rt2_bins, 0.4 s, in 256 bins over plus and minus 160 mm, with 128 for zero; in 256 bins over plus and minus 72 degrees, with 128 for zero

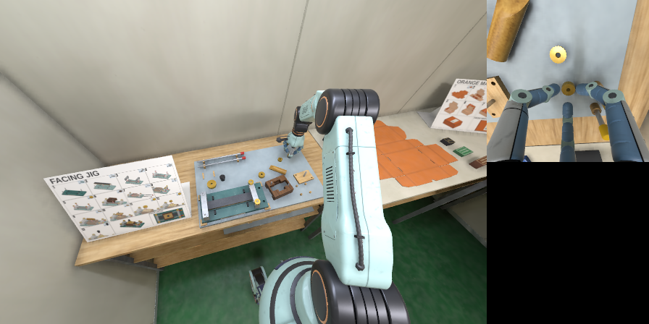R 557 -207 50, 1 0 -100, 83 -56 1, 30, tips 0 -23 147, 20 12 146, -20 11 146. Base. Camera 44 192 734, 59 -15 -79, -24 -97 0

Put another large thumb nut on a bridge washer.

0 128 128 113 128 128 128 200 128 128 128 128 128 128 128 128 128 128 128 128
